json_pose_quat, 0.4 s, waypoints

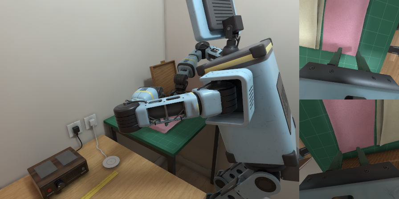R 385 -91 913, 0 0 -100, 100 -7 0, 44. L 395 114 909, -2 -26 -97, -100 8 0, 44. Base. Camera -94 843 1411, 58 -73 -37, -80 -60 -6
{"right": {"position": [0.385, -0.091, 0.913], "rotation": [0.002, 0.732, 0.681, 0.001], "gripper": 0.044}, "left": {"position": [0.395, 0.114, 0.909], "rotation": [0.096, 0.673, -0.727, 0.090], "gripper": 0.044}, "base": [0.000, 0.000, 0.000]}

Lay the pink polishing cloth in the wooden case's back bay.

{"right": {"position": [0.361, -0.090, 0.886], "rotation": [0.000, 0.732, 0.681, -0.001]}, "left": {"position": [0.371, 0.115, 0.883]}}
